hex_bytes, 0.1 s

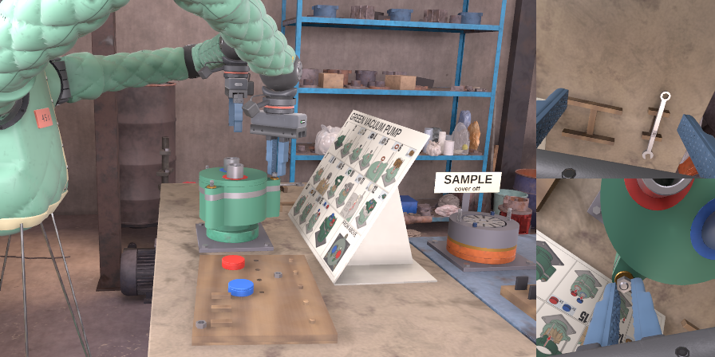R 26 239 1156, 0 100 0, -86 0 51, 13. L -80 182 1445, 0 100 0, -17 0 99, 110. Camera 389, 1 22 98, 100 -3 0

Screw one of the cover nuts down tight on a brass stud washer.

8087F07FF8097F7AB2F858007FF800800800800000
